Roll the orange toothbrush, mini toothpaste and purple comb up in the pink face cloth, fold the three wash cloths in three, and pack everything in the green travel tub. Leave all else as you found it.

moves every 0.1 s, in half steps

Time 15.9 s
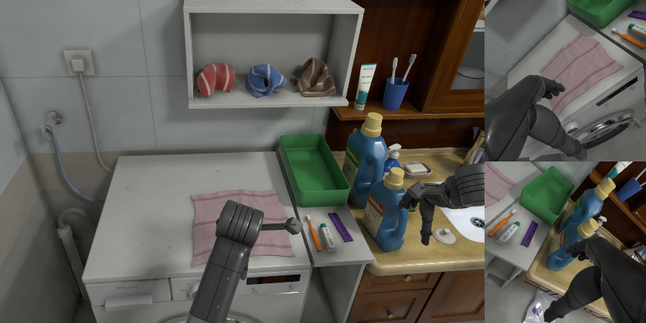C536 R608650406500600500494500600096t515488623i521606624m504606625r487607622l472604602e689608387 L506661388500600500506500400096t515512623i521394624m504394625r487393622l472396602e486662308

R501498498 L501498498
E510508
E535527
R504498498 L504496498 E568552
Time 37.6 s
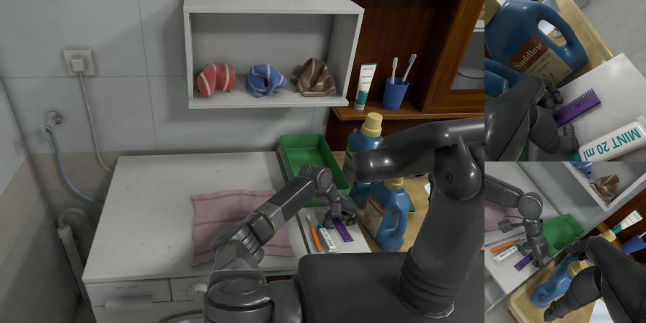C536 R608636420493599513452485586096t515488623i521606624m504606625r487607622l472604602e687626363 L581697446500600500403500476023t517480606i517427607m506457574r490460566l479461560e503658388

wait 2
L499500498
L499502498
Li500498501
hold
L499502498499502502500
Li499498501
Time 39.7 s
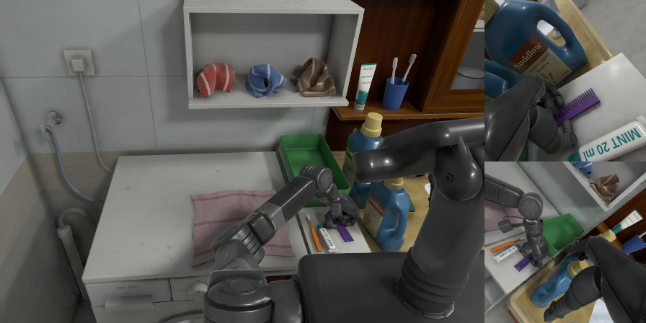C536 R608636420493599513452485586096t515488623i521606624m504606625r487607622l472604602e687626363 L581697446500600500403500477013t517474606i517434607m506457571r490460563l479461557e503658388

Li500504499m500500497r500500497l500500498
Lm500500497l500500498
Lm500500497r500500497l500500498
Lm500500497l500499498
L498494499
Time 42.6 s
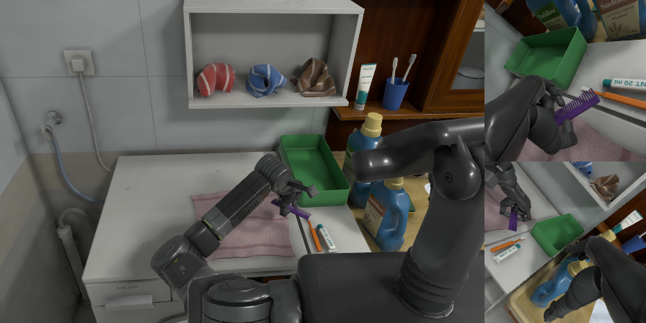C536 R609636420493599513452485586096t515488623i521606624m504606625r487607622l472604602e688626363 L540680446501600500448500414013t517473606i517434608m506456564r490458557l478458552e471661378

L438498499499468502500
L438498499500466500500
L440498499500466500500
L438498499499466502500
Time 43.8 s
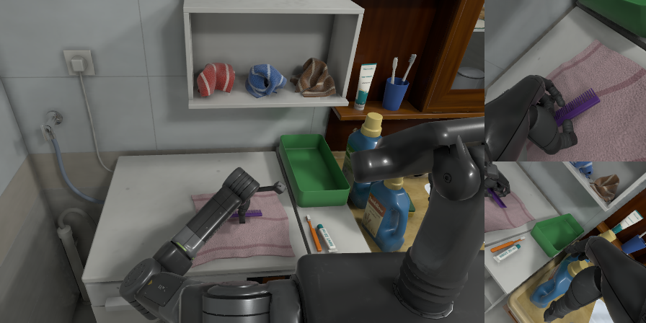C536 R608636420493599513452485586096t515488623i521606624m504606625r487607622l472604602e688626363 L505688446500600500512500401013t517473606i517434608m506456564r490458557l478458552e458665365

L492536498e493508486
L496524499
L498514499
hold
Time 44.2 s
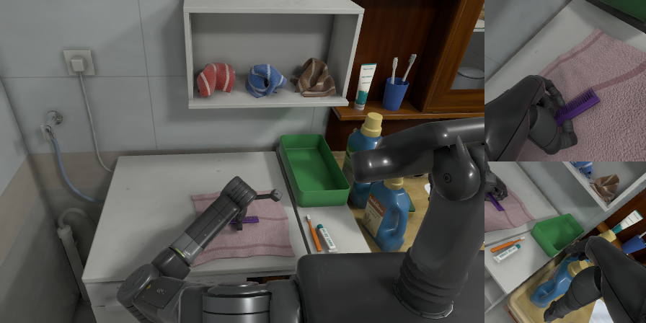C536 R608636420493599513452485586096t515488623i521606624m504606625r487607622l472604602e688626363 L504694446500600499513499401013t517473606i517434608m506456564r490458557l478458552e458666363

hold
hold
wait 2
L502498499
hold
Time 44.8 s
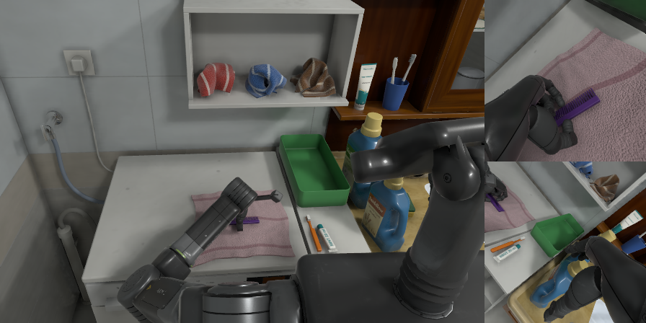C536 R608636420493599513452485586096t515488623i521606624m504606625r487607622l472604602e688626363 L504695446500600500513500401013t517473606i517434608m506456564r490458557l478458552e458666363

hold
L498498499
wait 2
L499502498
L499506498
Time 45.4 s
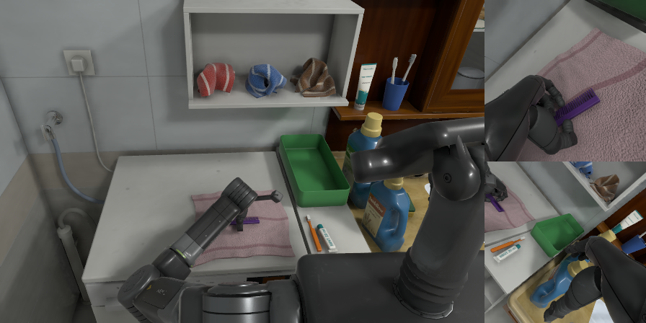C536 R608636420493599513452485586096t515488623i521606624m504606625r487607622l472604602e688626363 L504695446500600500513500401013t517473606i517434608m506456564r490458557l478458552e458666363

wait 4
L500500500
hold
L499500498
L499500498
hold
hold
Lt500498499m500500501l501501500
Lt500501499i500500499m500501504r500501504l500500501
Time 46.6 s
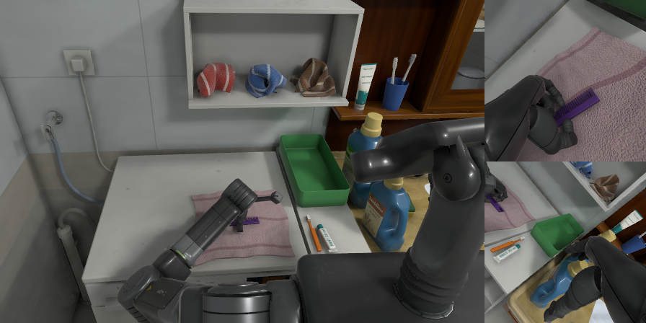C536 R608636420493599513452485586096t515488623i521606624m504606625r487607622l472604602e688626363 L504696446500600500513500401013t517473606i517434608m506456564r490458557l478458552e458667363

Lt499504501i499496500m500502508l500501503
Lt499506501i499494500m500500509r500502507l501502506
Lt499505501i499493501
Li500496500m500499503r500501504l501501504
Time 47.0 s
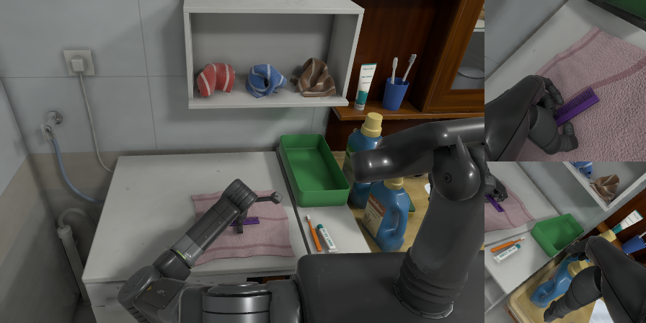C536 R608636420493599513452485586096t515488623i521606624m504606625r487607622l472604602e688626363 L504696446500600500513499401021t516478607i517429607m506457573r490460564l479461557e458667362

Lt500501499i500499500
hold
Ll500500501
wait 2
L498486499
L500472500
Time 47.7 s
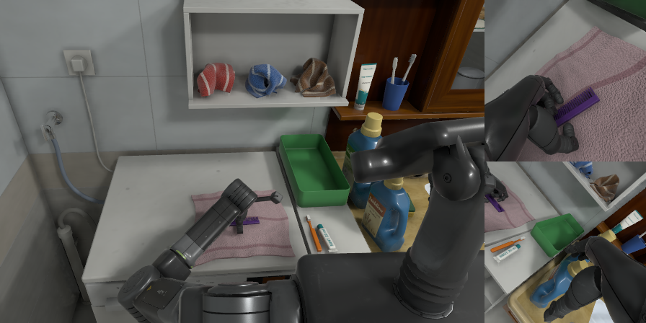C536 R608636420493599513452485586096t515488623i521606624m504606625r487607622l472604602e688626363 L504695446500600499513499401022t516479606i517428607m506456574r490460566l479461560e458667363

L503460497
L509456496502504501500
L514454495502510501500
L516456494500514500500
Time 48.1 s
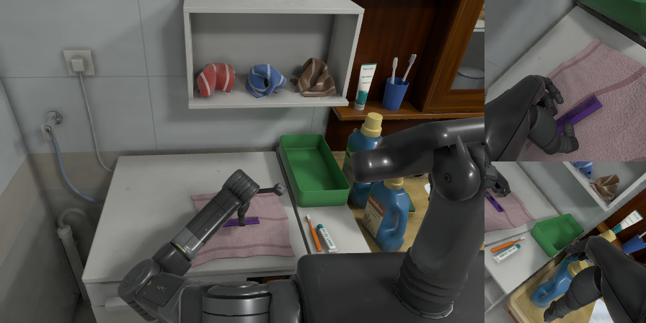C536 R608636420493599513452485586096t515488623i521606624m504606625r487607622l472604602e688626363 L506687446500600500510500401022t516479606i517428607m506456574r490460566l479461560e458664365

L516462494500516500500
L516472494498514499500
L510482494
L503492497500502500500
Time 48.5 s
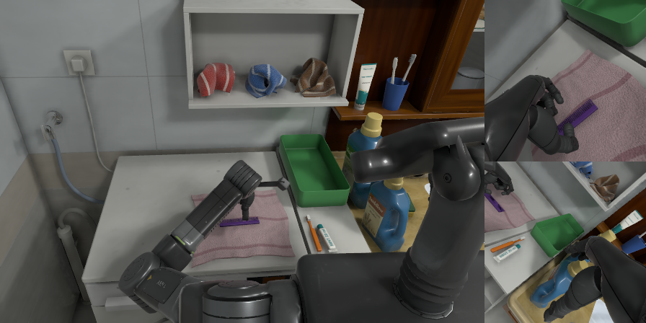C536 R608636420493599513452485586096t515488623i521606624m504606625r487607622l472604602e688626363 L509681445500600500501500400022t516479606i517428607m506456574r490460566l479461560e458662368

hold
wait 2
Lt501501504i500496506m500500504
Lt502510513i501486515m499495522
Lt501522517i503475516m499473543
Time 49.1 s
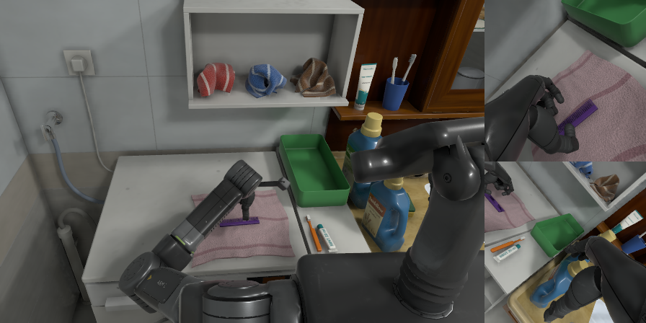C536 R608636420493599513452485586096t515488623i521606624m504606625r487607622l472604602e688626363 L509680445500600500501500400027t517481611i517422615m506457580r490460566l479461560e458662368

Lt500529513i504473510m500448545
Lt499524505i505485504m501444529
Lt498512500i505495501m501464509
Lt498505499i503498499m501482500
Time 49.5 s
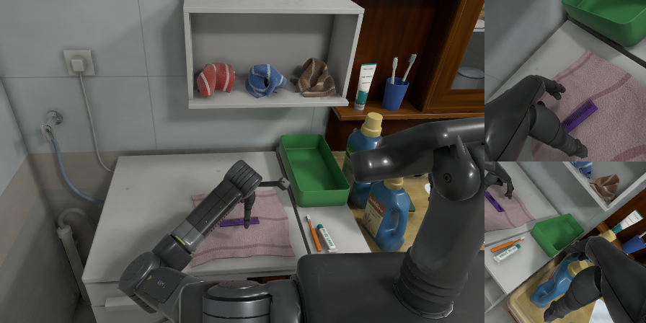C536 R608636420493599513452485586096t515488623i521606624m504606625r487607622l472604602e688626363 L509681445500600500501500400096t517511624i522397625m506401626r490460566l479461560e458662368

Li502497499
hold
L501498498t499498501i500505501m500504500
L505498497500504500500t499492501i500513501m500510500
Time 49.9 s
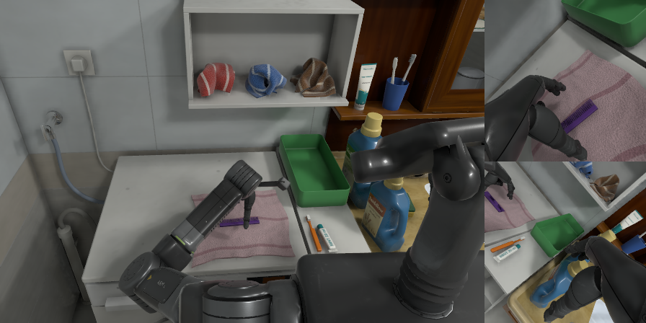C536 R608636420493599513452485586096t515488623i521606624m504606625r487607622l472604602e688626363 L509681445500600500501500400096t516512623i524395625m506395625r490460566l479461560e458662368

L509498496500508500500t499489501i500514501m500512500
L520498493500514500500t500486501i500511500m500512500
L529496491500520500500i500511500m500512500
L538496487500526500500i500511500m500512500
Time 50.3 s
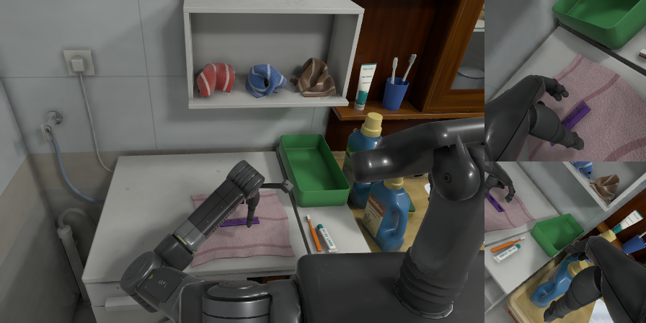C536 R608636420493599513452485586096t515488623i521606624m504606625r487607622l472604602e688626363 L513680444500600500491500400071t515497626i524412626m506410625r490460566l479461560e459662368

L545496485501532498500t500497498i500511500m500512500
L550496484501534498500t500493499i500511500m500512500
L550494484500534500500t500490500i500511500m500512500
L549496486500534500500t500488500i500505500m500505500
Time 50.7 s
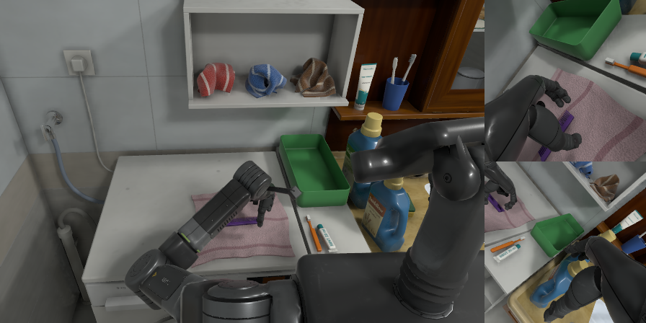C536 R608636420493599513452485586096t515488623i521606624m504606625r487607622l472604602e688626363 L523680441500600500468500405050t515490624i524426626m506425625r490460566l479461560e461662370

L549496486500534500500t500488500i500504500m500505500
L547496485501534498500t500489500i500502500
L547496485501534498500t500499500i500504500m500503500l500500499
L547496485500534500500t499500500i500501500m500501500l501500500
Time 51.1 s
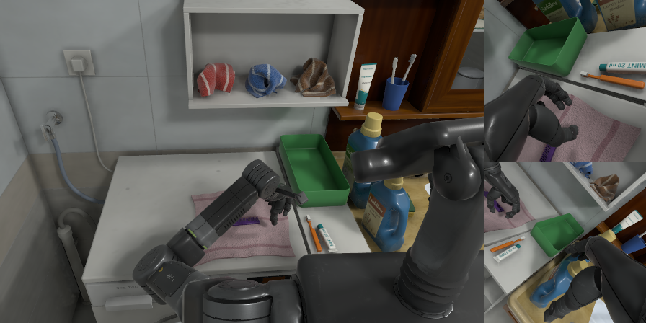C536 R608636420493599513452485586096t515488623i521606624m504606625r487607622l472604602e688626363 L534679438500600500445500416033t515478625i524430626m506430625r490460566l479461560e464662373

L550494484500534500500t500499500
L550496484500534500500t500493499i500502499m500502499r500499499l500500499
L547496485501534498500t500497500i500499500m501500500r500499500l500501500
L547496485501534498500t500498500i500499500m500499500l500500501
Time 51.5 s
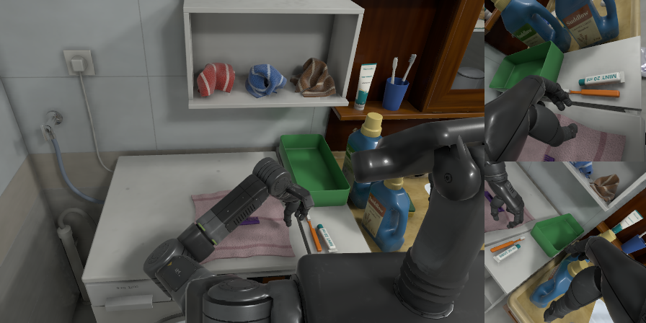C536 R609636420493599513452485586096t515488623i521606624m504606625r487607622l472604602e688626363 L545679435500600500426500433029t515476624i524432625m506431625r490460565l479461559e469661377

L547496485500534500500r500500501l500500501
L547496485500534500500
L547496485500532500500
L549500486501532498500m500501500
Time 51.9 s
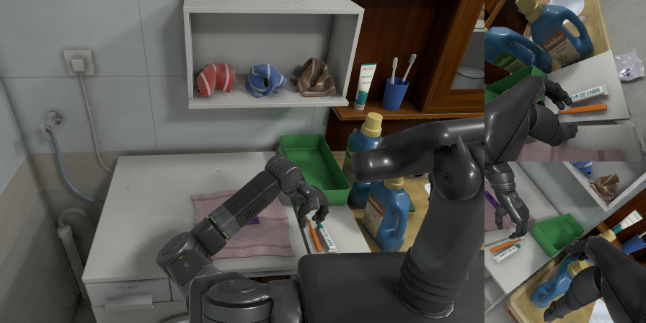C536 R609636420493599513452485586096t515488623i521606624m504606625r487607622l472604602e688626363 L555679433499600500412499453031t515476624i524430625m506430625r490460566l478461560e475660381

L551504488501532498500
L548512490500530500500
L541514492500524500500
L528510495500516500500
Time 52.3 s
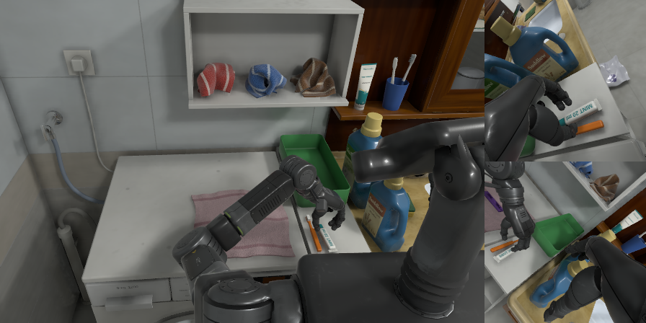C536 R609636420493599513452485586096t515488623i521606624m504606625r487607622l472604602e688626363 L566681431500600500404500473031t515476624i524430625m506431625r490460566l478461560e483659384

L517506496501510498500
L507502498501506498500
hold
L499496498500500500500
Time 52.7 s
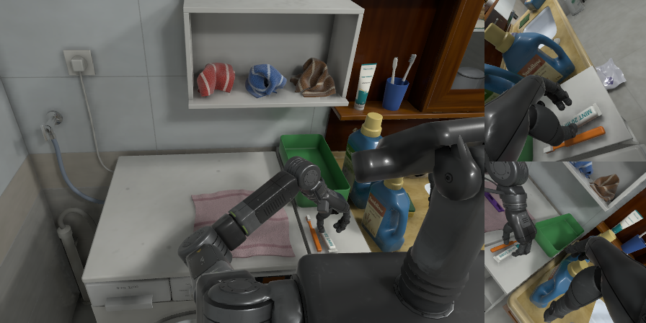C536 R608636420493599513452485586096t515488623i521606624m504606625r487607622l472604602e688626363 L568682431500600500402500478031t515476624i524430625m506431625r490460566l478461560e485659385

hold
L499498498
L498506499
L498514499
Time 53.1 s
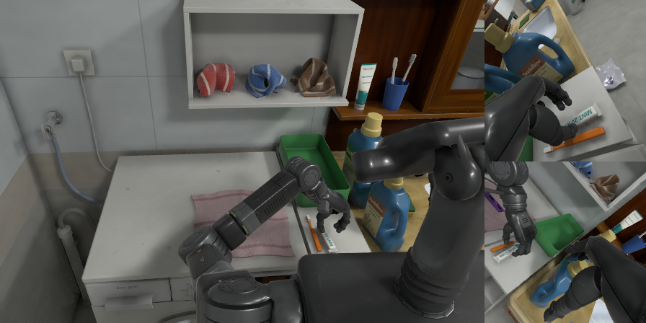C536 R609636420493599513452485586096t515488623i521606624m504606625r487607622l472604602e688626363 L568682431500600500403500478031t515476624i524430625m506431625r490460566l478461560e485659385

L499522498
L499524498
L499526498
L499526498
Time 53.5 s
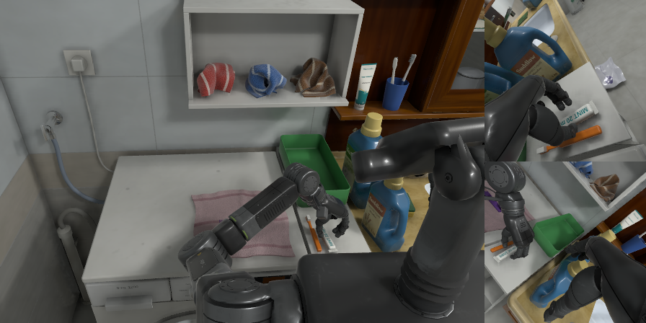C536 R609636420493599513452485586096t515488623i521606624m504606625r487607622l472604602e688626363 L568688431500600500403500478031t515476624i524430625m506431625r490460566l478461560e485662383

L499524498
L498518499
L498510499
hold
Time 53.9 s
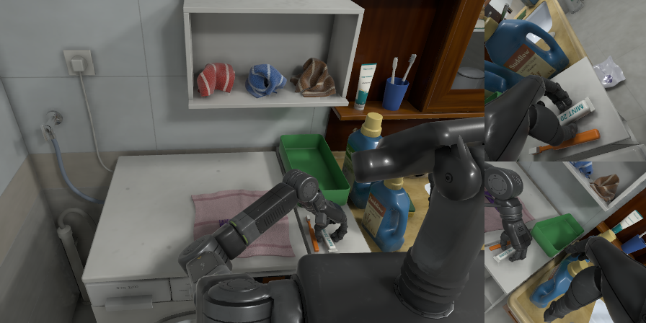C536 R609636420493599513452485586096t515488623i521606624m504606625r487607622l472604602e688626363 L568692431500600500403500478031t515476624i524430625m506431625r490460566l478461560e485663382

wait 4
L499496498
hold
L499496498
hold
hold
Lt500497500i500503500m500502500
Lt500495500i500505500m500505500
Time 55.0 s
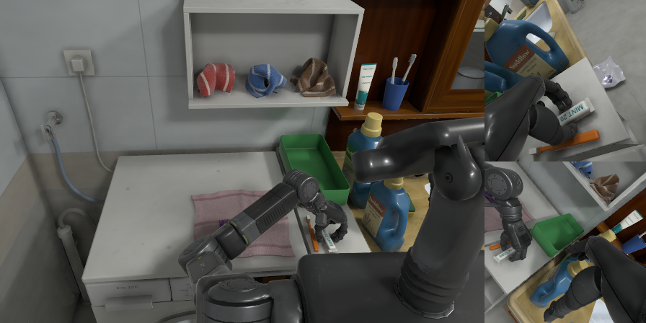C536 R609636420493599513452485586096t515488623i521606624m504606625r487607622l472604602e688626363 L568692431500600500403500478030t515476624i524430625m506431625r490460566l478461560e485663382

Lt500495500i500505500
Lt500495500i500505500m500505500
Lt500496500i500505500m500505500
Lt500498500i500505500m500505500
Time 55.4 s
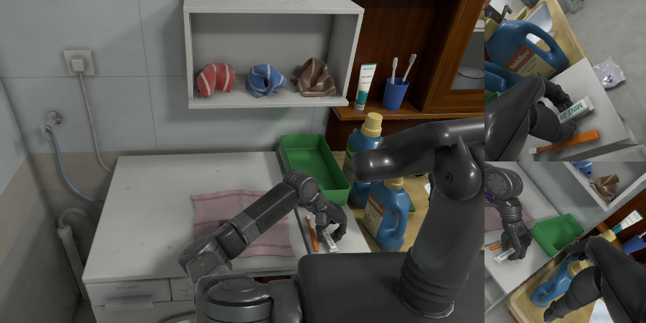C536 R609636420493599513452485586096t515488623i521606624m504606625r487607622l472604602e688626363 L568692431500600500403500478019t515471625i524437626m506437626r490460566l478461560e485663382

Lt500498499i500501499m500501499
Lt501492498i499502499m500501499r500500498l501500498
Lt501487496i499504498m500503498r500500497l501500497
hold
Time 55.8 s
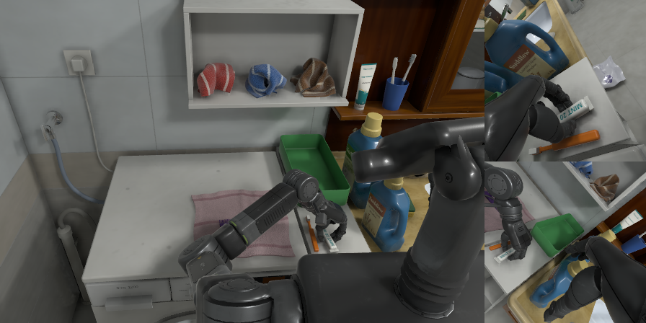C536 R609636420493599513452485586096t515488623i521606624m504606625r487607622l472604602e688626363 L568692431500600500403500478018t515469624i524437625m506437625r490460564l479461558e485663382

Li499506498m500506498r500500497l501500497
Lr500500497
Ll501500498
Lr500500497l500500498
hold
Lr500499497l500500498
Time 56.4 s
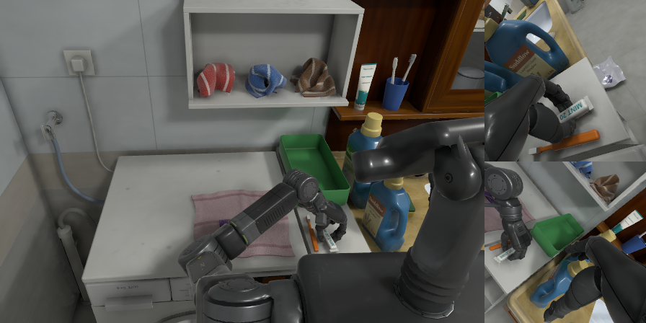C536 R609636420493599513452485586096t515488623i521606624m504606625r487607622l472604602e688626363 L568692431500600500403500478018t515470624i523437625m507437625r490460560l479461554e485663382

L499492498
L499486498r500499498l500499498
L496474499
L492466500500498500500e493480513
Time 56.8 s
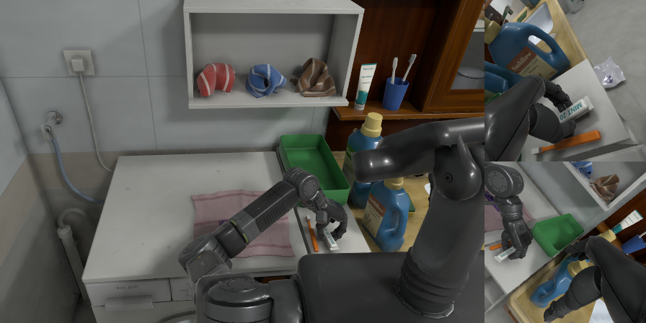C536 R609636420493599513452485586096t515488623i521606624m504606625r487607622l472604602e688626363 L568689431500600500403500478018t515470624i523437625m507437625r490459557l479460552e485662383

L484456504500492500500r500499499l500499499
L476448506500486500500
L467452508500480500500
L458460510500474500500r499499499l500499499
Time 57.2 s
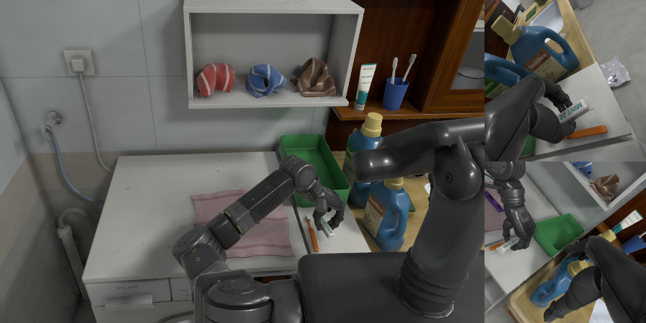C536 R609636420493599513452485586096t515488623i521606624m504606625r487607622l472604602e688626363 L564680432500600500405500469018t515470624i523437625m507437625r490458557l478459551e481658384

L454476511500470500500
L452486510500468500500
L450494510500466500500
L449498512500466500500
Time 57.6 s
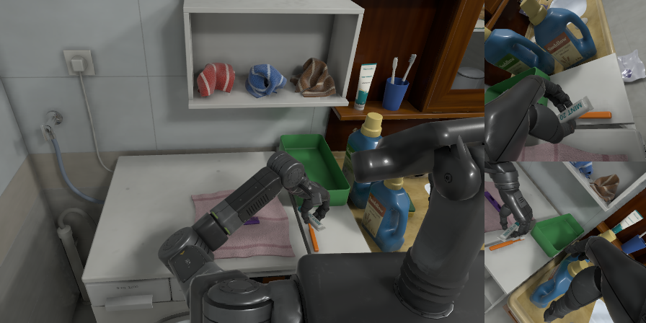C536 R608636420493599513452485586096t515488623i521606624m504606625r487607622l472604602e688626363 L554677435500600500415500447018t515470624i523437625m507437625r489458556l478458551e474658382

L449498512500468500500
L452498510500468500500
L450498510500466500500
L449498512500466500500
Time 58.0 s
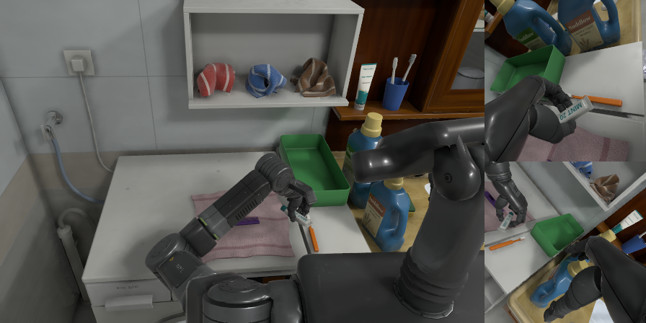C536 R609636420493599513452485586096t515488623i521606624m504606625r487607622l472604602e688626363 L544677437500600500430500428018t515470624i523437625m507437625r489458556l478458551e468659378

L449498512502466501500
L452498510499466502500
L452498510499466502500
L451498512500466500500
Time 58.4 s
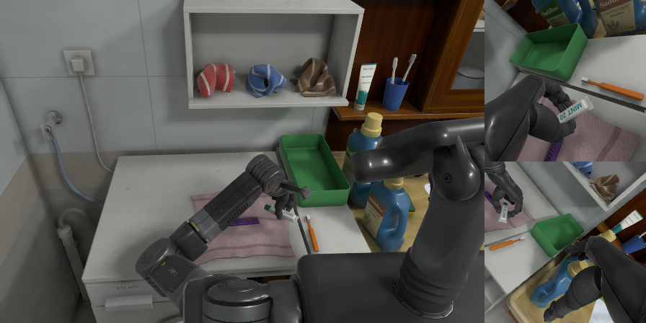C536 R608636420493599513452485586096t515488623i521606624m504606625r487607622l472604602e688626363 L534677440500600500450500413018t515470624i523437625m507437625r489458556l478458551e464659375

L449498512500466500500
L450498510500466500500
L450498510500466500500
L452498510502468501500
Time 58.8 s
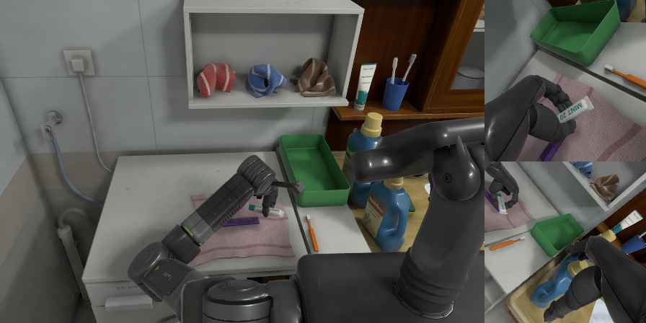C536 R608636420493599513452485586096t515488623i521606624m504606625r487607622l472604602e688626363 L523677443501600500473500404018t515470624i523437625m507437625r489458556l478458551e461660372

L449498512501466502500
L449500512499466502500
L450508510500468500500
L451518506500470500500
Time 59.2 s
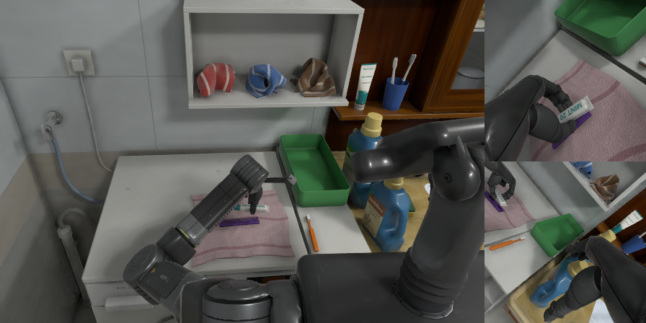C536 R608636420493599513452485586096t515488623i521606624m504606625r487607622l472604602e688626363 L513677445500600500497500400018t515470624i523437625m507437625r489458556l478458551e459660370

L458530504500474500500
L464538503500478500500
L477540500
L486534498
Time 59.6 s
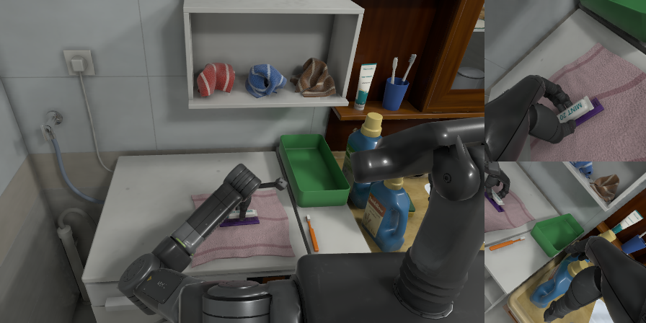C536 R608636420493599513452485586096t515488623i521606624m504606625r487607622l472604602e688626363 L505685446500600500513500401018t515470624i523437625m507437625r489458556l478458551e458663367

L494524498
L498514499500498500500
hold
hold
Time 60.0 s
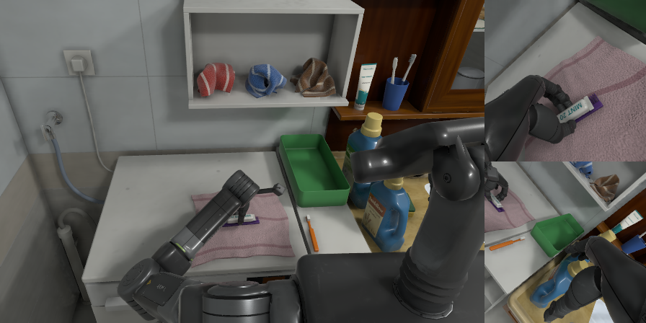C536 R608636420493599513452485586096t515488623i521606624m504606625r487607622l472604602e688626363 L505689446500600500514500401018t515470624i523437625m507437625r489458556l478458551e458664365

hold
L501502496
L502504494
hold
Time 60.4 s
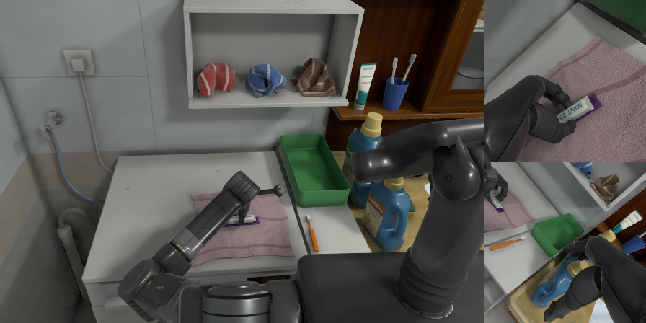C536 R608635420493599513452485586096t515488623i521606624m504606625r487607622l472604602e688626363 L505689446500600500514500401017t515469624i523437625m507437625r489458556l478458551e458664365

hold
hold
Lt500495499i500503500m499503499
Lt500501500i500501500m500501500
Li500499500m500499500
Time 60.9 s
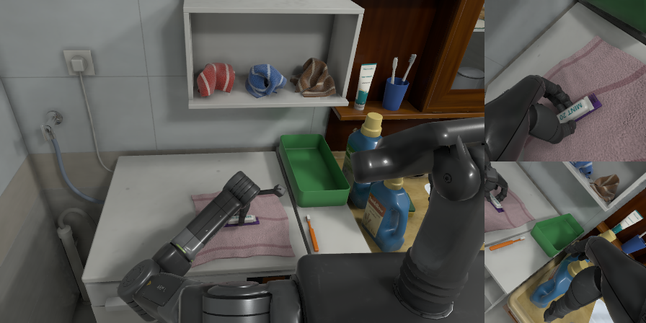C536 R608636420493599513452485586096t515488623i521606624m504606625r487607622l472604602e688626363 L505689446500600500514500401019t515471624i524437626m506437625r489458556l478458551e458664365

Lt500501500i500498500m501498500
Lt500501500i500497500m500497500
Lt500503500i500497500m500497500
Li500497500m500497500
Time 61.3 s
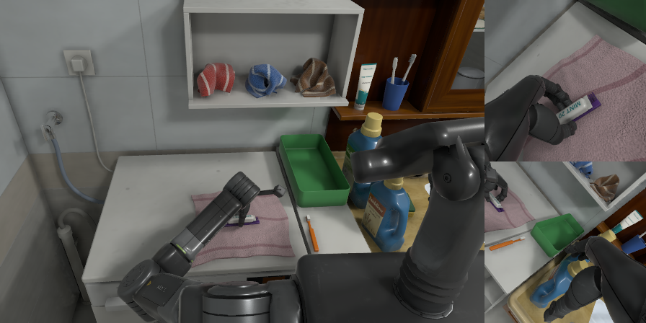C536 R608636420493599513452485586096t515488623i521606624m504606625r487607622l472604602e688626363 L505690446500600500514500401024t515473624i523433625m507433625r489458556l478458551e458665365

Lt500503500m500497500r500502503l500501501
Li500498500r500502506l501502505
Lr500501505l501502504
Lt500501500r500500503l501501506
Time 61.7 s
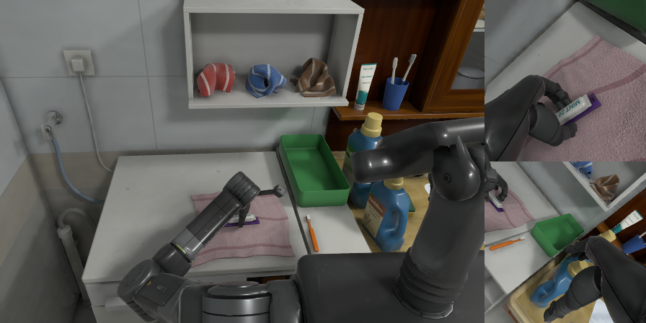C536 R608636420493599513452485586096t515488623i521606624m504606625r487607622l472604602e688626363 L505690446500600500514500401029t515475624i524431625m507431625r490459561l478460555e458665365

Lr500500502
Ll500500504
Lr500500502l500500502
Lr500500502
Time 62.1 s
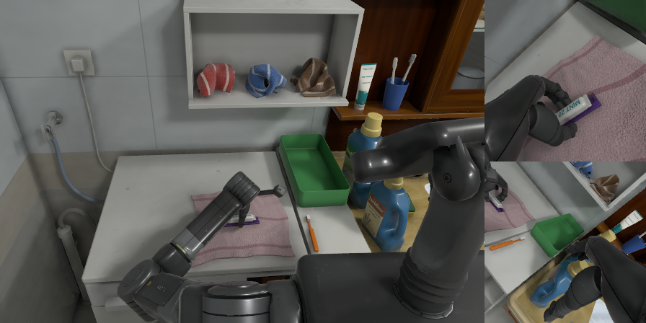C536 R608636420493599513452485586096t515488623i521606624m504606625r487607622l472604602e688626363 L505690446500600500514500401029t515475624i524431625m507431625r490459563l478461559e458665365

Ll501500501
Lr500500502
L501492498
L502476499r500500502
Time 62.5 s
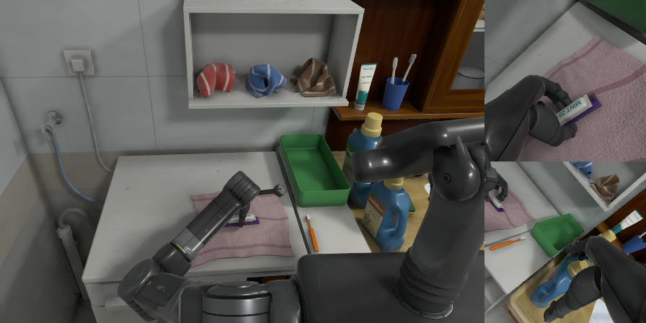C536 R608636420493599513452485586096t515488623i521606624m504606625r487607622l472604602e688626363 L505689445500600500514500401029t515475624i524431625m507431625r490459565l479461560e458664365

L504460499502502501500
L509454496500508500500e496478515
L516456494500514500500
L521458491500518500500
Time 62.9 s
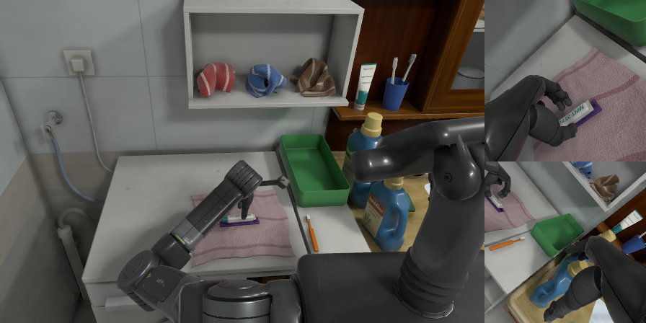C536 R608635420493599513452485586096t515488623i521606624m504606625r487607622l472604602e688626363 L508680445500600500507500400029t515475624i524431625m507431625r490460566l479461560e457661368

L521468491500516500500
L512482495
L502492499500504500500
hold
